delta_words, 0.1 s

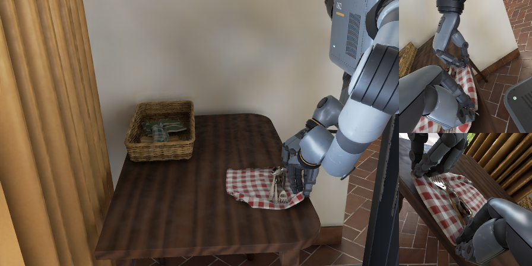R 278 632 1125, -10 99 -3, -94 -10 -32, 0, tips 17 34 124, 23 47 124, 6 46 122, -13 48 121. L 272 608 974, 1 100 1, 12 1 -99, 0, tips 16 -37 124, 24 -50 125, 6 -48 125, -13 -48 121. Base. Camera 648, -2 40 92, 100 4 0

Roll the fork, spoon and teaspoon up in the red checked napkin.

R left 4 up 2 tipaway 0t503528488i499486493m500496498r499501500 L left 1 near 1 tipaway 0t504470487i499517493m500509495r500500500 B500500500
